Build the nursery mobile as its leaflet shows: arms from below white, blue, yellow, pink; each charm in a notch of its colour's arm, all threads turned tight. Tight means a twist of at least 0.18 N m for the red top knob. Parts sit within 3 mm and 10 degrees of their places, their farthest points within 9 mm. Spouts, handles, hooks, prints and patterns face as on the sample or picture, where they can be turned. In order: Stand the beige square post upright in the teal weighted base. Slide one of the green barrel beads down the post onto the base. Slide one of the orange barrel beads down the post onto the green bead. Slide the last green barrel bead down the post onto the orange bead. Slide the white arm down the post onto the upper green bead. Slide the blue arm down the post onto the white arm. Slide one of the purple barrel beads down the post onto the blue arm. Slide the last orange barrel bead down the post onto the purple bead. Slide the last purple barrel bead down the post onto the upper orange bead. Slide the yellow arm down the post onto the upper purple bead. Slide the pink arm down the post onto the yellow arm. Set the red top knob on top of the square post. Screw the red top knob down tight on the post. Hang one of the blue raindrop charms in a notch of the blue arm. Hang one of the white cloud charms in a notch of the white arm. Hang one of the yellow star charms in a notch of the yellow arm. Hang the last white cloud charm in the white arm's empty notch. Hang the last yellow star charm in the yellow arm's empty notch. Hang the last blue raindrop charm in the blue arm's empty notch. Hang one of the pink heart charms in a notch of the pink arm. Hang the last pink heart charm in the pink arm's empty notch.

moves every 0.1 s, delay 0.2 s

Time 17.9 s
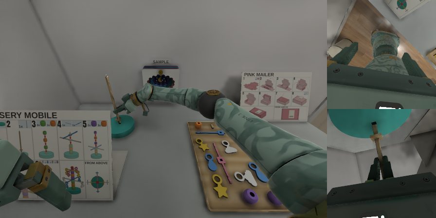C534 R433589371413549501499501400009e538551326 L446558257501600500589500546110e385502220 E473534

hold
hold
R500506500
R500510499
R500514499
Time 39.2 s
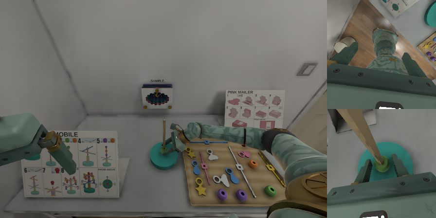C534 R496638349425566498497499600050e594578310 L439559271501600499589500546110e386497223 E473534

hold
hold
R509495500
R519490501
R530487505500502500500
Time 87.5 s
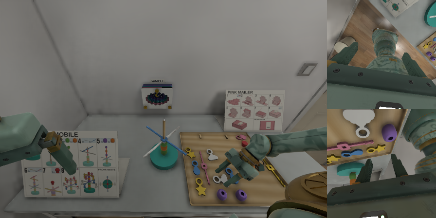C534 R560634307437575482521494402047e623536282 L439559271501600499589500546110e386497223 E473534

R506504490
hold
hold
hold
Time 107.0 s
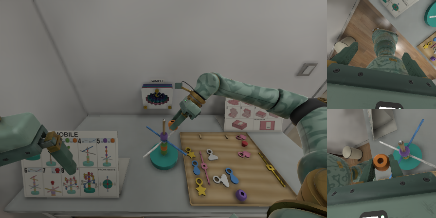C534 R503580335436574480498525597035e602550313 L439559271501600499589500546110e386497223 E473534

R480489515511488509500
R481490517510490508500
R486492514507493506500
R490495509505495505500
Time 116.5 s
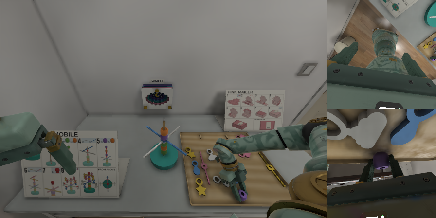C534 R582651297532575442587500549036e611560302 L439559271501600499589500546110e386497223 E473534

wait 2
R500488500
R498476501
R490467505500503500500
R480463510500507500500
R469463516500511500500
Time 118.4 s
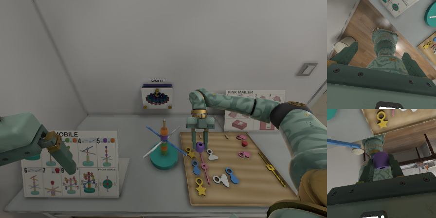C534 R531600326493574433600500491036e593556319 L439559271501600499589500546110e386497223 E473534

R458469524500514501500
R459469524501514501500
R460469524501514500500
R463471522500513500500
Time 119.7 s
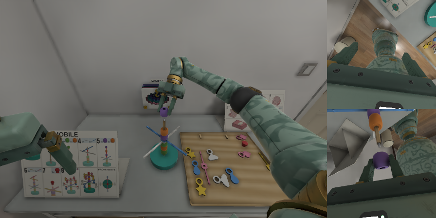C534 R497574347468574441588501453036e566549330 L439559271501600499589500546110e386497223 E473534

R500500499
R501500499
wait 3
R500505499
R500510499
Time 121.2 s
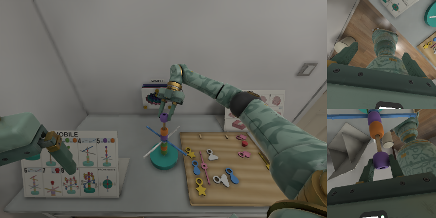C534 R497582346468574441588501453036e567553329 L439559271501600499589500546110e386497223 E473534

hold
hold
R500507500
R500516500
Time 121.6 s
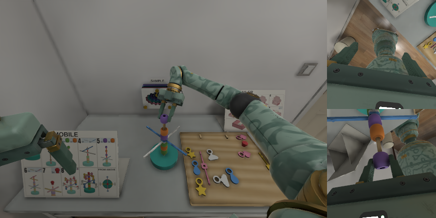C534 R497583346468574441588501453036e567554329 L439559271501600499589500546110e386497223 E473534

R500521500
R500520500
R500516500
R500512500500500500514
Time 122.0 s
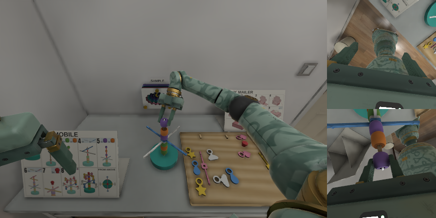C534 R497590347468574441588501453036e567557329 L439559271501600499589500546110e386497223 E473534

hold
hold
R500500499
hold
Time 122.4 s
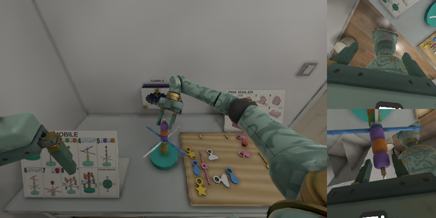C534 R497594347468574440588501453050e567559328 L439559271501600499589500546110e386497222 E473534

hold
hold
R505494509
R511490517
R522490519
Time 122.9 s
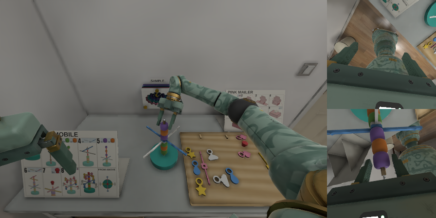C534 R497594347468574441588501453050e567558329 L439559271501600499589500546110e386497223 E473534

R533495515501498499500
R544504505502496499500
R549513494502495499463
R552518487502495500500
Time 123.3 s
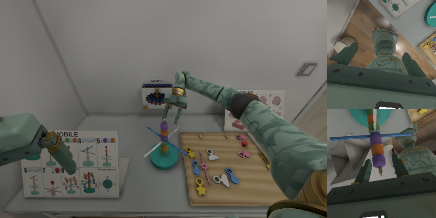C534 R508591354469575441589501455050e571554328 L439559271501600499589500546110e387497222 E473534

R552518486502495500500
R551517487502495499500
R551518487501495499500
R551518487501495499500
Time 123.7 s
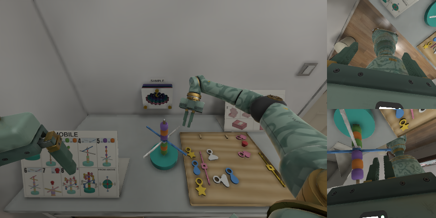C534 R527598350473576441592502460013e585554323 L439559271501600499589500546110e386497223 E473534

R551518488502495499500
R551518488502494499500
R551518487502494499500
R551517487502495499500
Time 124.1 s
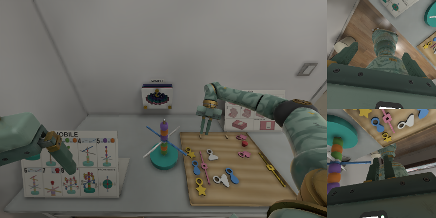C534 R549606345478578442594502467013e598554315 L439559271501600499589500546110e386497223 E473534

R551517488502495499500
R551517488501495499500
R551518488502495499500
R551518488502495499500
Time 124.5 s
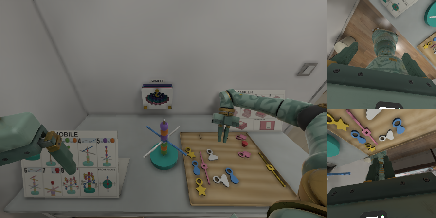C534 R573615339484580442597502475013e610552305 L439559271501600499589500546110e386497223 E473534

R551518488502495500500
R551517488502495500500
R551517488502495499500
R551517488502495499500
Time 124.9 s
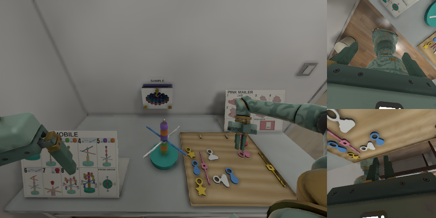C534 R595623334488582444598502482013e615550298 L439559271501600499589500546110e386497223 E473534

R551518488502495499500
R551518488502495499500
R550517488503495499500
R546516489503495499500
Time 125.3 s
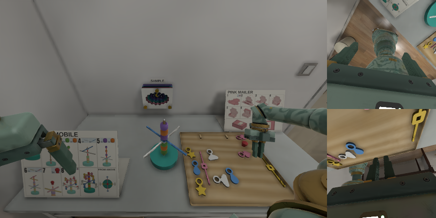C534 R614630330492583445599502489013e617550296 L439559271501600499589500546110e386497223 E473534

R541514491502495499500
R531510494
R521507496501498499500
R511503498
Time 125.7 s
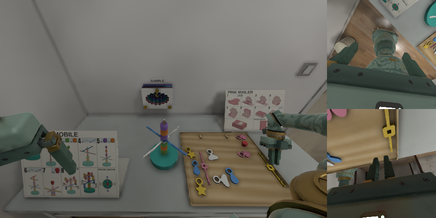C534 R635637325497585447600501496013e616552296 L439559271501600500589500546110e386497223 E473534

hold
hold
hold
hold
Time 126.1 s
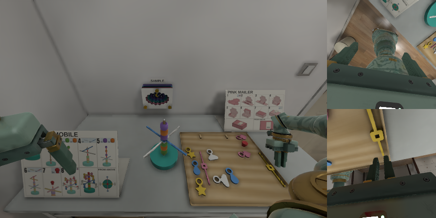C534 R639639324498585448600501497013e616553296 L439559271501600499589500546110e386497223 E473534

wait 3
R499509496
R499519492
R500525491
R501525492
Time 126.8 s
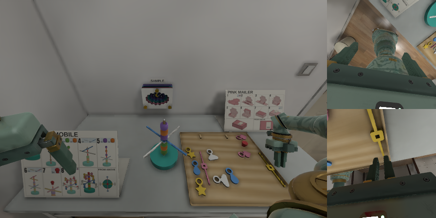C534 R639641323498585448600501497013e616554296 L439559271501600499589500546110e386497223 E473534

R500522494
R500515497
R500508499
hold
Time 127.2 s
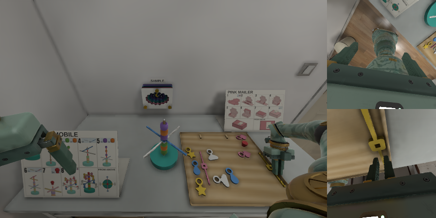C534 R639651320498585448600501497013e614559298 L439559271501600499589500546110e386497223 E473534

hold
R500499499500499500487
hold
R500499500500500500500
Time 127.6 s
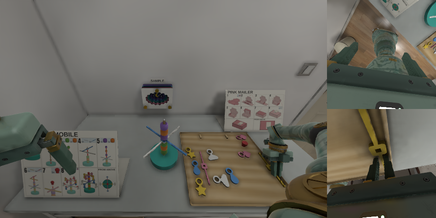C534 R639653320498585448600501497010e613560298 L439559271501600499589500546110e386497223 E473534

hold
hold
hold
R500489499
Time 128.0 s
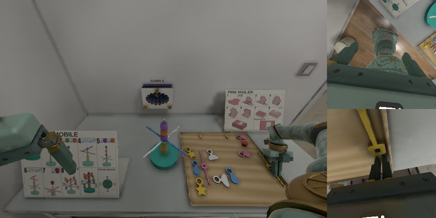C534 R639653320498585448600501498005e613560298 L439559271501600499589500546110e386497223 E473534

R497477499
R486468501500502500500
R474465502500504500500
R462468503500506500500
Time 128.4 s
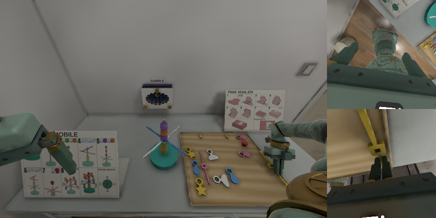C534 R637645320498585448600500497005e617553295 L439559271501600499589500546110e386497223 E473534

R453473505499508501500
R448475506499508501500
R447476505499508501500
R447476505499508500500
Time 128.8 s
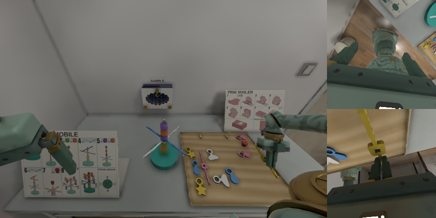C534 R619632323493585448599500487005e621545290 L439559271501600499589500546110e386497223 E473534

R448476505499508501500
R448475506500508501500
R448475506500509501500
R447476506499509501500
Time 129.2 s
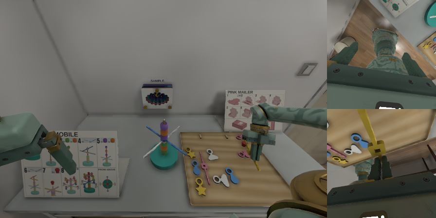C534 R600623325488585449598500478005e621544289 L439559271501600499589500546110e386497223 E473534

R447476505499508501500
R448476506500508500500
R449476506500508500500
R449475506499508501500
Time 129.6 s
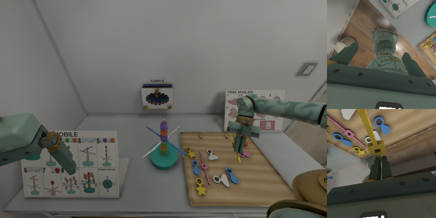C534 R578613327482585451594500466005e620545291 L439559271501600499589500546110e386497223 E473534

R449476506500507501500
R449476506500508501500e486503521
R449476506500508501500
R449475506500508500500
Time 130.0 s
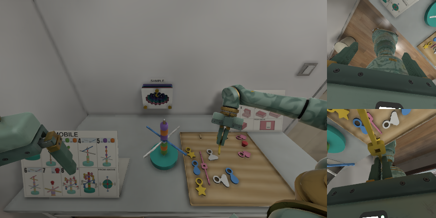C534 R556602330477585453590500456005e615548298 L439559271501600499589500546110e386497223 E473534

R449476505500508500500
R449475506500508501500
R449475507500508501500
R450476506500508501500
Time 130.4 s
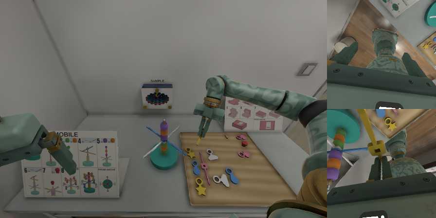C534 R534592333471585456584500446005e607549308 L439559271501600499589500546110e386497223 E473534

R450476506500508500500
R454478506500507500500
R459480505500506501500
R469485504500505501500
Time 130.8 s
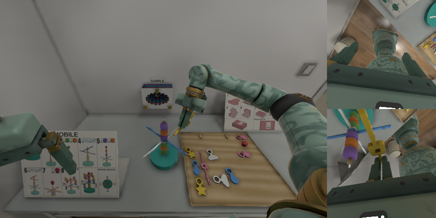C534 R513581335467585459578500437005e594550319 L439559271501600499589500546110e386497223 E473534

R480490502500504501500
R490495501
hold
R500499500
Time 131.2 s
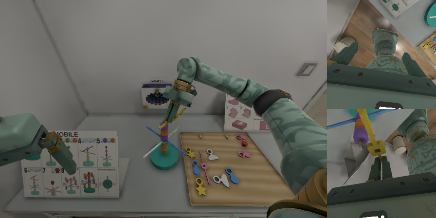C534 R501576337463584461573500432005e583549324 L439559271501600499589500546110e386497223 E473534

hold
R499500500
R491500503
R482501506
R477503508501500499500
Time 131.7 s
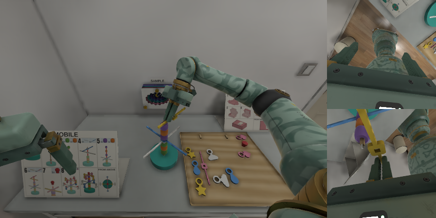C534 R499576337463584461573501432005e581549325 L439559271501600499589500546110e386497223 E473534

R478506508
R487509505
R496511502
R500511500
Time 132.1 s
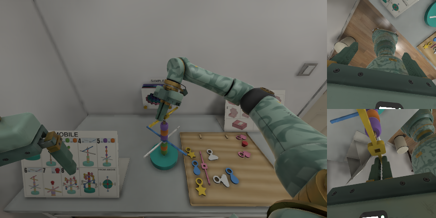C534 R491578340464585461574500432005e574549328 L439559271501600499589500546110e387497223 E473534

R500510499
R500510499
R500510499
R501506500
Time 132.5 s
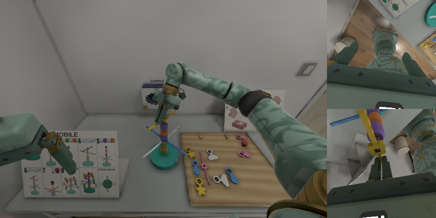C534 R491582340464585461573501432005e574551328 L439559271501600499589500546110e386497223 E473534

hold
hold
hold
R499505499
R499509499500500500514
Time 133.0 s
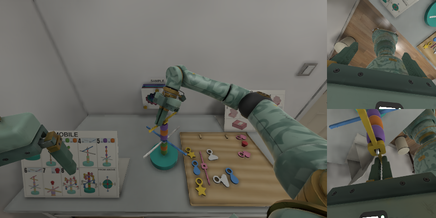C534 R491585341464585462573501432005e574553328 L439559271501600499589500546110e386497223 E473534

R500507499
R500502500
hold
hold
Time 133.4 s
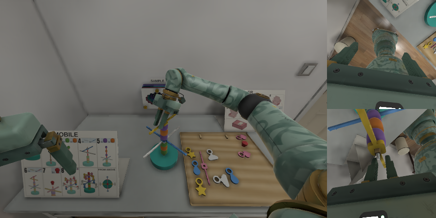C534 R491587341464585461573500432019e574554327 L439559271501600499589500546110e386497223 E473534

hold
R504491505
R511485508
R523491501502498499500
R534503491504495498500
R541513483506493498500
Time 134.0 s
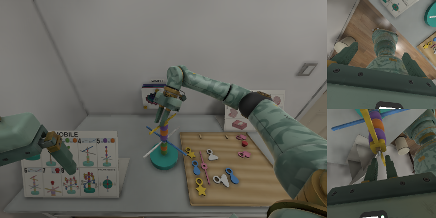C534 R494584343464585462574501432019e577552327 L439559271501600499589500546110e387497223 E473534

R543521480507492497497
R541529481509489496500
R538534485510487495500
R536537487511487495500
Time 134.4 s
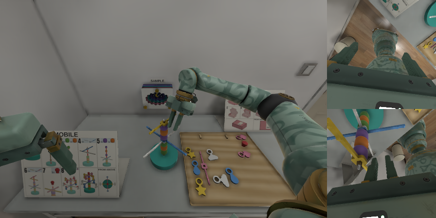C534 R511591336471590467580504440016e592552319 L439559271501600499589500546110e386497223 E473534

R536537488511487495500
R535536489511486495500
R534536490511486495500
R531536491512487496500
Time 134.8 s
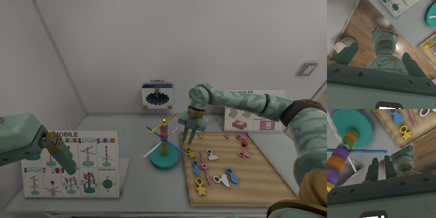C534 R524605331481595476589506456016e601553313 L439559271501600499589500546110e386497223 E473534

R529535493512487496500
R528535493512487495500
R528535493511487495500
R527532494510488496500
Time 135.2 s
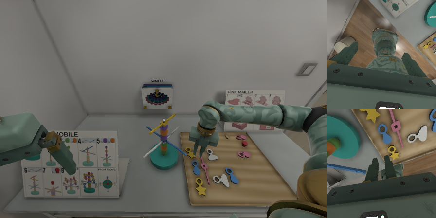C534 R539622328492599492597506478016e610553304 L439559271501600499589500546110e386497223 E473534

R524527495509489496500
R518521495508492497500
R513515496506495498500
R506507498
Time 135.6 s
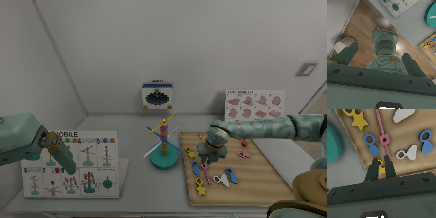C534 R549634325498600504600502494016e614553300 L439559271501600499589500546110e386497223 E473534

R502501500501499500500
hold
hold
R500511500
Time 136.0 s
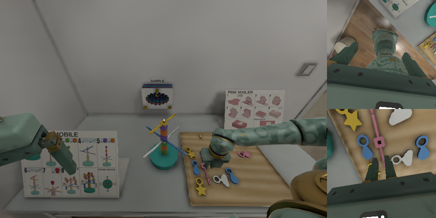C534 R552638325499600510600501499016e615552298 L439559271501600499589500546110e386497223 E473534

R500522501
R500528501
R500527501
R500523500500500500500
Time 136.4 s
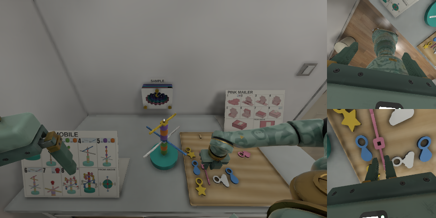C534 R552644325499600510600501499016e613556300 L439559271501600499589500546110e386497223 E473534

R500516499
R500508500
hold
hold
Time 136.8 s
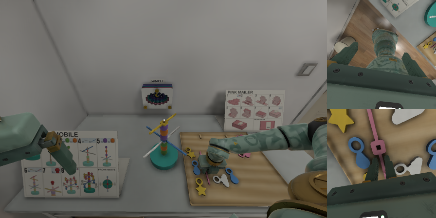C534 R552653325499600509600501499016e611559301 L439559271501600499589500546110e386497223 E473534

R500499499500500500483
hold
hold
hold
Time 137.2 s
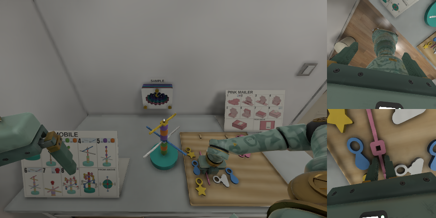C534 R552653325499600509600501499006e611559301 L439559271501600499589500546110e386497223 E473534

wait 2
R500489500
R499476500
R496464501500498500500
R491457502500495500500
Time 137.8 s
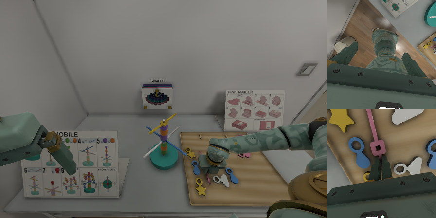C534 R552650325499600510600501499006e612559301 L439559271501600499589500546110e386497223 E473534

R485452504499492500500
R481450506499490500500
R480450506500488500500
R480450506500488500500e493492510
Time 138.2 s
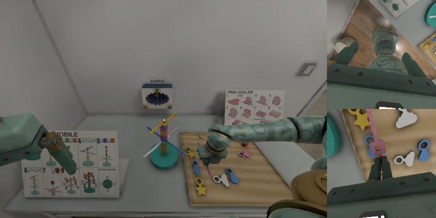C534 R547632326498600509600501507006e614553299 L439559271501600499589500546110e386497223 E473534

R481449507500488499500e492492512
R482448508500488499500e489491514
R484448507499488500500
R485448507499488500500
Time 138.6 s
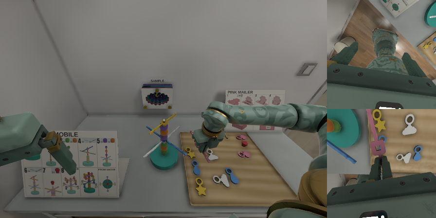C534 R539610329497599510597500525006e611550303 L439559271501600499589500546110e386497223 E473534

R486448508500488500500
R484449509500488500500
R477460509500486500500
R468473509500483500500
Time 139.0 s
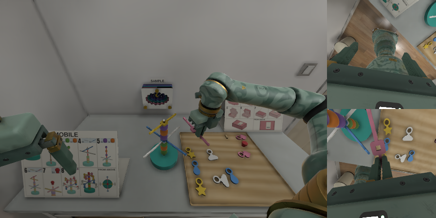C534 R533588332496600509591500541006e606546309 L439559271501600499589500546110e386497223 E473534

R460486509500482500500
R455493508500482500500
R454496505500485500500
R457498502500490500500
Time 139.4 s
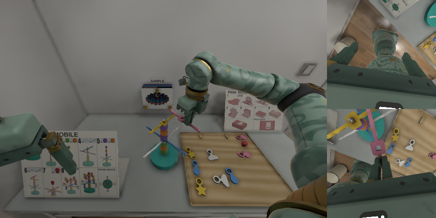C534 R519578336494600507579500562006e594542318 L439559271501600499589500546110e386497223 E473534

R466499500501494501500
R477499499501496501500
R489499499
R497500500
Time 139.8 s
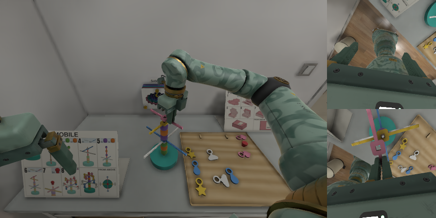C534 R502577337494600507569500573006e577540327 L439559271501600499589500546110e387497223 E473534

hold
hold
hold
hold
hold
